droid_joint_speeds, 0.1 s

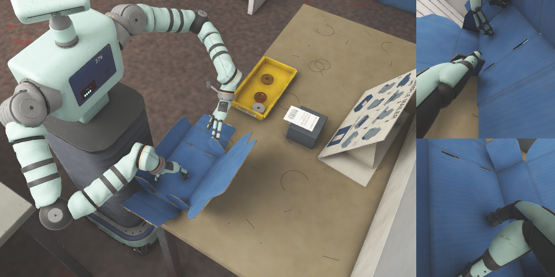R joints 44 41 -58 117 65 -84 57, 388 -60 920, -8 -8 -99, 72 69 -11, 81, tips 13 -10 103, 18 89 104, 3 89 105. L joints 31 63 -41 104 109 -57 -27, 427 211 931, 5 -11 -99, -33 94 -12, 25, tips 46 -87 62, 22 -120 82, 3 -129 86. Torso joints 329. Base. Camera 816 -518 2063, -29 48 -83, 85 52 0

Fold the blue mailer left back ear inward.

[0.00, 0.00, 0.00, 0.00, 0.00, 0.00, 0.00, 0.00, 0.000, 0.000, 0.000, 0.000, 0.000, 0.000, 0.000, 0.000, 0.000, 0.38, -0.18, -0.36, 0.25, -0.66, -0.08, 1.07, 0.69, 0.000, 0.000, 0.000, 0.000, 0.000, 0.000, 0.000, 0.000, 0.000, 0.000, 0.000, 0.000, 0.00]
